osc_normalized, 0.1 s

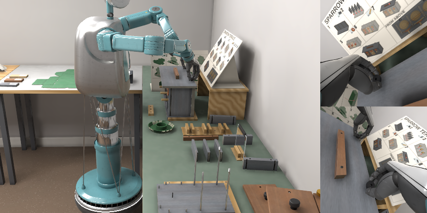R 512 -125 227, 0 -2 -100, 73 68 -1, 19, tips 15 30 124, 24 64 125, 6 64 125. L 513 121 227, 1 1 -100, -98 -21 -1, 18, tips 16 -29 124, 24 -62 125, 6 -62 125. Base. Camera 238 -2033 788, 5 93 -36, 100 -4 2

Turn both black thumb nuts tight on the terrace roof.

[0.000, 0.003, -0.001, 0.005, -0.010, -0.266, 0.92, 0.000, 0.000, 0.000, 0.000, 0.000, 0.000, 0.000, 0.000, 0.000, -0.006, -0.005, -0.001, 0.012, 0.006, -0.276, 0.92, 0.000, 0.000, 0.000, 0.000, 0.000, 0.000, 0.000, 0.000, 0.000, 0.000, 0.000, 0.000]
